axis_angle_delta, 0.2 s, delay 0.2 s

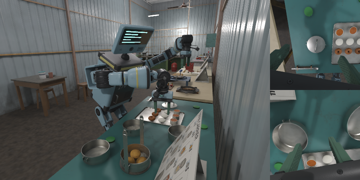R 589 -212 174, -2 5 -100, -92 -38 0, 60. L 498 306 372, 0 0 -100, 0 -100 0, 110. Base. Camera 986 -897 534, -63 72 -28, 76 65 -3

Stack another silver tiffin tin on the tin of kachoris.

right position: 0.7 8.7 -4.1; rotation: -0.23 -0.11 -0.97 7.8
left position: 0.0 0.0 0.0
base: 0.0 0.0 0.0
